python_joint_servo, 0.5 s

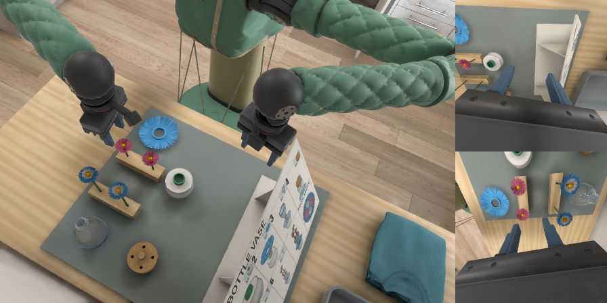R joints 107 14 -92 91 -74 93 -30, 742 138 1106, -1 0 -100, 96 27 -1, 44. L joints 143 72 -124 117 110 -99 37, 606 455 1150, 0 1 -100, 8 100 1, 63. Torso joints 587. Base. Camera 976 545 1807, -44 -20 -88, -55 83 9
right.servo_j([1.862, 0.252, -1.598, 1.581, -1.284, 1.615, -0.517])
right.gripper.move(0.044)
left.servo_j([2.493, 1.264, -2.166, 2.043, 1.915, -1.722, 0.642])
left.gripper.move(0.063)
torso.move(0.587)
base.move(0.000, 0.000, 0.000)

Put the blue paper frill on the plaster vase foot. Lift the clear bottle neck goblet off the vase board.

right.servo_j([1.854, 0.131, -1.704, 1.248, -1.278, 1.562, 0.185])
left.servo_j([2.414, 1.110, -2.152, 2.169, 1.953, -1.544, 0.800])
